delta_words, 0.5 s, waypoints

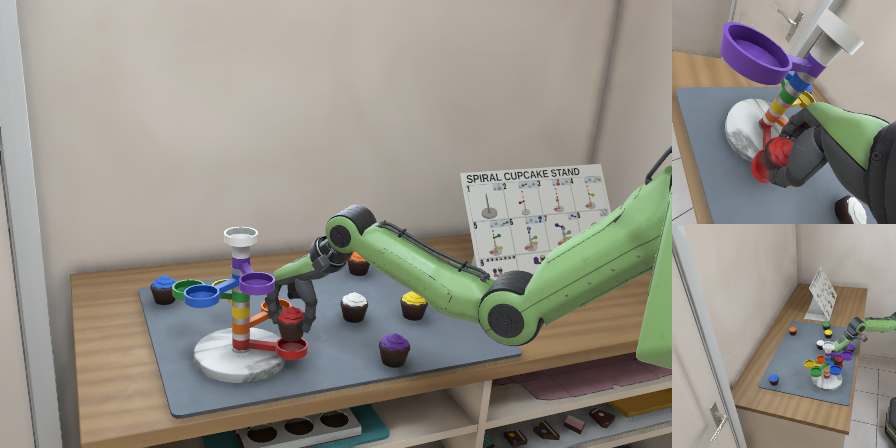R -52 571 1082, 0 100 0, -83 0 56, 44, tips 15 15 124, 24 74 126, 6 74 126, -10 42 59. Base. Camera 671, 2 34 94, 100 -5 0

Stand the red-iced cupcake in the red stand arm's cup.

R down 26 away 1 tipaway 0 close 14t500505499i500499500m500497499r500499501 B500500500
